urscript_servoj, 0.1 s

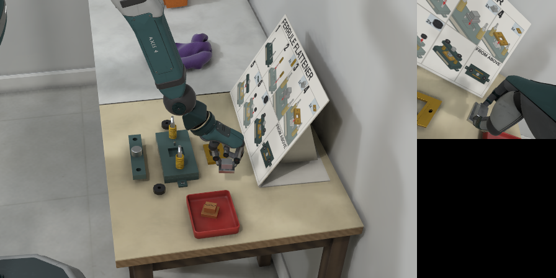R joints 7 79 83 -20 7, 658 -54 76, 2 7 -100, 98 -21 1, 13, tips 16 26 124, 15 63 126, 7 45 63. Torso joints 899. Base. Camera 469 -1228 1129, 9 77 -64, 99 -10 2
servoj([0.1214, 1.3822, 1.4536, -0.3506, 0.1152])
rq_move(220)
set_thumb([0.016, 0.026, 0.124])
set_index([0.015, 0.063, 0.126])
set_middle([0.007, 0.045, 0.063])
set_torso([0.899])
set_base([0.000, 0.000, 0.0000])

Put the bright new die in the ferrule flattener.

servoj([0.0480, 1.3352, 1.6059, -0.4557, 0.1179])
rq_move(255)
set_thumb([0.018, 0.045, 0.118])
set_index([0.018, 0.045, 0.119])
set_middle([0.007, 0.045, 0.064])
set_base([0.000, 0.000, -0.0001])
